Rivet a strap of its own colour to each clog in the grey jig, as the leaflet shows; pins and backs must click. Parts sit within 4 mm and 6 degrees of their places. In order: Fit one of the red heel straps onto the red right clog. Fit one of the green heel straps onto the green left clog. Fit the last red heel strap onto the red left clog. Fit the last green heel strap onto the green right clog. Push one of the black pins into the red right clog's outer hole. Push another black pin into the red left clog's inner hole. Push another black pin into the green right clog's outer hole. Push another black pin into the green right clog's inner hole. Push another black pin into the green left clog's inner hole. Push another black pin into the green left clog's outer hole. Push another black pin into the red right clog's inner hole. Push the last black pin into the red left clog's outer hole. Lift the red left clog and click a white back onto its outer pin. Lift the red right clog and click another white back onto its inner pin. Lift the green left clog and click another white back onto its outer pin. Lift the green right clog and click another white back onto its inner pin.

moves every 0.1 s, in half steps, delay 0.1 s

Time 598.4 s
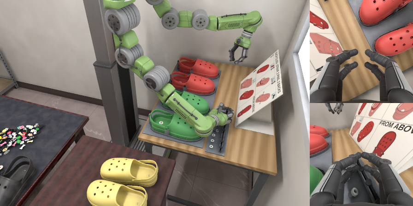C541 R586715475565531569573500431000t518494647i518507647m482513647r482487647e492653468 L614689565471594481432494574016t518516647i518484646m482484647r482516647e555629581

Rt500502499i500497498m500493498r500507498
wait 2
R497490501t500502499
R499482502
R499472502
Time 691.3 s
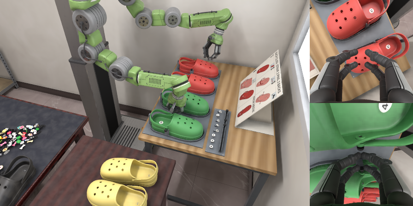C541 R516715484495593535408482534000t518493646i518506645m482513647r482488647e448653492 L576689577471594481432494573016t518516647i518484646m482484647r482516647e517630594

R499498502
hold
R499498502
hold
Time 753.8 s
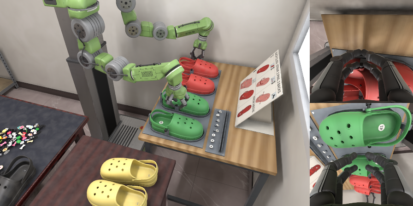C541 R518691467514596526409502542018t518483646i518517646m482518647r482482647e445651488 L562713612481598498593517468000t518506646i518493646m482488647r482513647e497655605

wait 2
Lt500502500i500500499m500503499r500496499
Lt500508500i500494500m500498499r500501499
Lt500511501i500490501m500495500r500504500
Lm500495500r500505500
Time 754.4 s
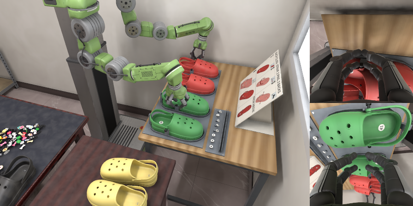C541 R518691467514596526409502542018t518483646i518517646m482518647r482482647e445651488 L562713612481598498593517468000t518508646i518492645m482487647r482513647e497655605

Lm500495500r500504500
Lt500502500m500498500r500502500
hold
hold
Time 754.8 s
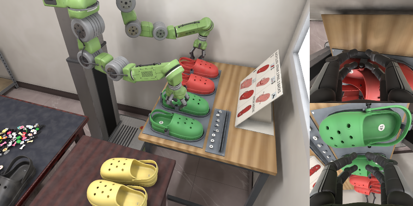C541 R518691467514596526409502542018t518483646i518517646m482518647r482482647e445651488 L562713612481598498593517468019t518518647i518483647m482482647r482518647e497655605

hold
L498490499
L498480499
L498472499
L498464499
L501454494499498495500
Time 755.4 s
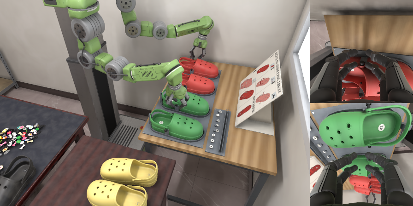C541 R518691467514596526409502542018t518483646i518517646m482518647r482482647e445651488 L562710612481598498593517468019t518518647i518483647m482482647r482518647e497653605

L504444489497498489500
L509440484497496485500
L511444481497496482500
L508456482496496484500
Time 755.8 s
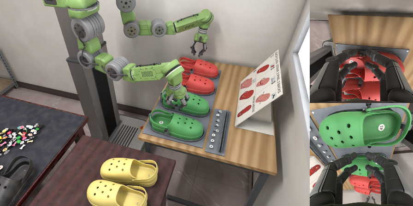C541 R518691467514596526409502542018t518483646i518517646m482518647r482482647e445651488 L563699610488599496595510469019t518518647i518483647m482482647r482518647e495649604

L506468485496496486500
L504482493
hold
hold
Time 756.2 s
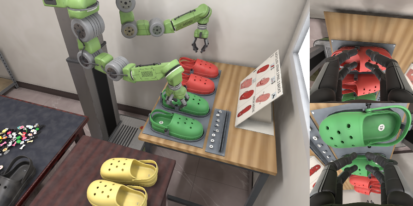C541 R518691467514596526409502542018t518483646i518517646m482518647r482482647e445651488 L565692607498600494596500472019t518518647i518483647m482482647r482518647e492648603

L498498499
Re500496500 Le500500500
R497490501e500488500 L498490499e500494500
R497478501e500478500 L497478501e500482500
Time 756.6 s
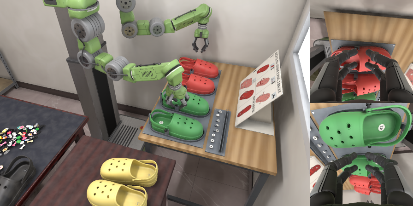C541 R518691467514596526409502542018t518483646i518517646m482518647r482482647e445651488 L566692607498600494596500472019t518518647i518483647m482482647r482518647e492648603

R497464501e503470499 L497464501e503470499
R497456501e504464498 L497456501e503462499
R498454499e504460498 L497454501e503458499
R498458499e503458499 L498458499e503458499
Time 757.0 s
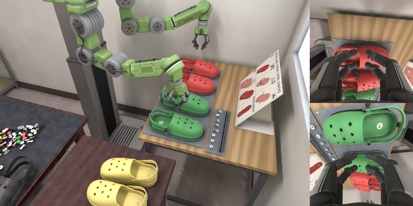C541 R518684467514596526410502543018t518483646i518517646m482518647r482482647e445644488 L566685607498600494596500472019t518518647i518483647m482482647r482518647e493642603

R498460499e503460499 L498460499e503460499
R497460501e503462499 L498460499e503462499
R497462501e503462499 L497462501e500464500
R497462501e503462499 L497460501e500462500
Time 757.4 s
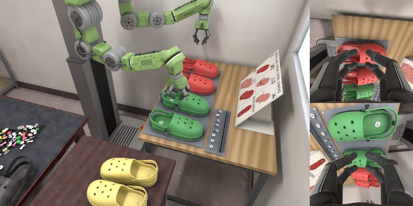C541 R518675467514596526410502543018t518483646i518517646m482518647r482482647e445636488 L566676607498600494596500472019t518518647i518483647m482482647r482518647e493633603

R497460501e503462499 L496460500e503462499
R498460499e503462499 L498460499e503462499
R498462499e503462499 L498462499e503462499
R498462499e503462499 L497462501e503462499
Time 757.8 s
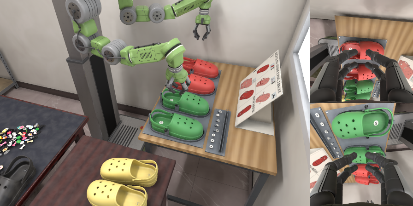C541 R518667467514596526409502542018t518483646i518517646m482518647r482482647e445627488 L566668607498600494596500472019t518518647i518483647m482482647r482518647e493625603

R497462501e501462498 L497462501e500462500
R497466501e500466500 L497466501e501466498
R497478501e500474500 L497476501e500474500
Re500488500 Le500488500
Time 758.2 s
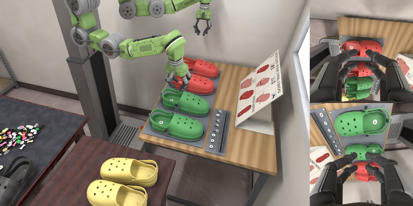C541 R518659467514596526409502542018t518483646i518517646m482518647r482482647e445619488 L566660607498600494596500472019t518518647i518483647m482482647r482518647e492617603

hold
hold
hold
hold
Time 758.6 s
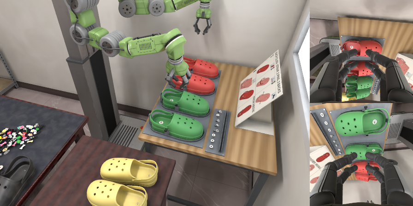C541 R518659467514596526409502542018t518483646i518517646m482518647r482482647e445618488 L566659607498600494596500472019t518518647i518483647m482482647r482518647e492616603

B502500500
B509500500
R498498499 L498498499 B521500500
B533501500
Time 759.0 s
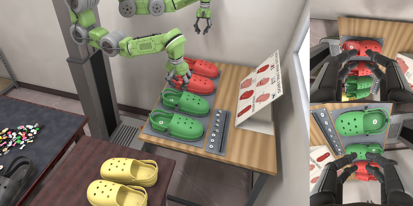C541 R519658466514596526410502542018t518483646i518517646m482518647r482482647e446618488 L566659607498600494596500472019t518518647i518483647m482482647r482518647e494616603

B541501499
B544501499
B542500500
B536500500
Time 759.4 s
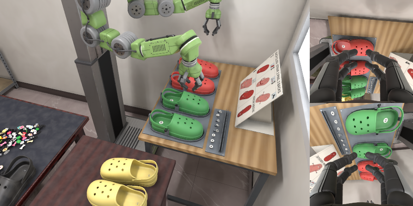C541 R535659461514596526410502543018t518483646i518517646m482518647r482482647e461618483 L582659601498600494596500472019t518518647i518483647m482482647r482518647e509616597

B525500500
B513501500
hold
hold
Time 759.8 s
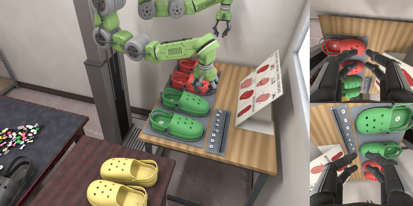C541 R547659456514596526410501543018t518483646i518517646m482518647r482482647e472618479 L594660597498600494596501472019t518518647i518483647m482482647r482518647e519616594

hold
hold
hold
hold
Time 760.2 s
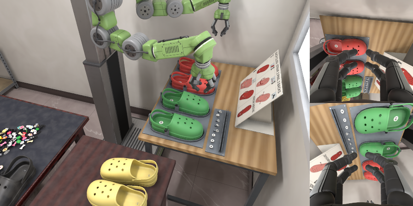C541 R545658458514596526410502543018t518483646i518517646m482518647r482482647e472618479 L592659598498600494596500472019t518518647i518483647m482482647r482518647e519616594

hold
hold
hold
R496502502500502500500t500499500i500501500m500501500r500499500
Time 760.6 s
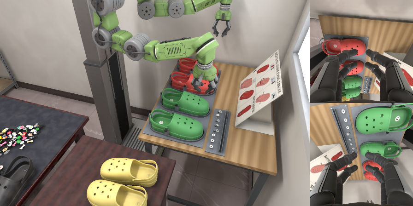C541 R546659457514596526410502543018t518483646i518517646m482518647r482482647e472618479 L593659597498600494596501472019t518518647i518483647m482482647r482518647e520616594

R508522509504516500500
R518544517507530500500
R524560526512544500500t500499500
R527566529514554499500
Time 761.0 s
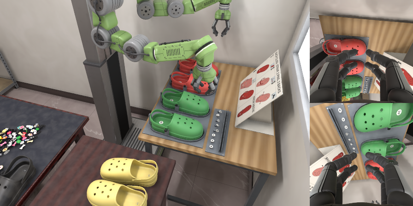C541 R548663459517595527415500552020t518482646i518518646m482519647r482482647e471621480 L593659597498600494596500472019t518518647i518483647m482482647r482518647e520616594

R528564532516560500500
R528558532516564500500
R527548529518564501500
R525542528520564502500
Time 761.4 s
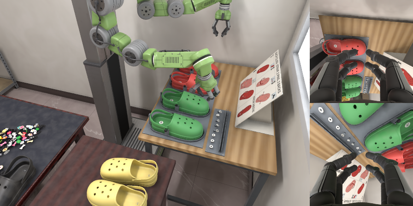C541 R554677466528592528444492583021t518482646i518518646m482519647r482481647e468628483 L593659597498600494596500472019t518518647i518483647m482482647r482518647e520616594

R525536524521564503500
R524530523521562503500
R520526521520562505500
R520520521520562505500
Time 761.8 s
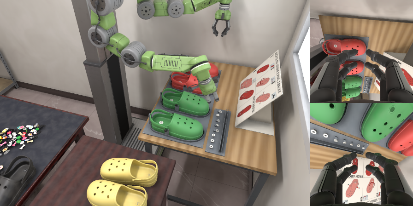C541 R561685471538589526488477596021t518481646i518518646m482519647r482481647e466631486 L593659597498600494596500472019t518518647i518483647m482482647r482518647e520616594

R520516518521562503500
R516514516524560502500
R514512515524560502500
R515510513526560503500
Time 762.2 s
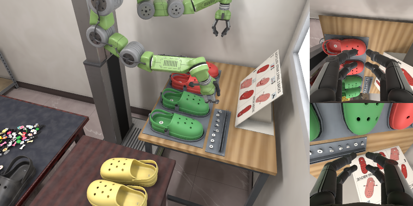C541 R565689475545587521532462587021t518481646i518518646m482519647r482481647e464632488 L593659597498600494596500472019t518518647i518483647m482482647r482518647e520616594

R514508512526560503500
R515508511526562503500
R512508511527560502500
R510508510528560500500
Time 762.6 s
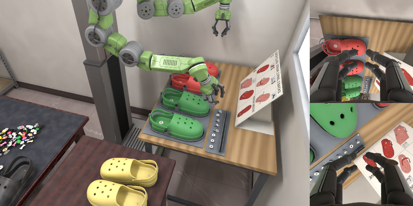C541 R569692478551585515566450556021t518481646i518518646m482519647r482481647e463632490 L593659597498600494596500472019t518518647i518483647m482482647r482518647e520616594

R509508508528560500500
R510508506528560500500
R509508505529558498500
R509508505530558496500
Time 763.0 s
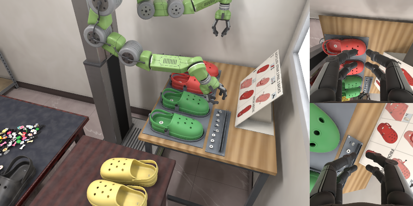C541 R572694479556583509582444511021t518481646i518518646m482519647r482481647e462633492 L593659597498600494596500472019t518518647i518483647m482482647r482518647e520616594

R507510504530560496500
R505510503530560496500
R505512503531558495500
R506514501530556492500
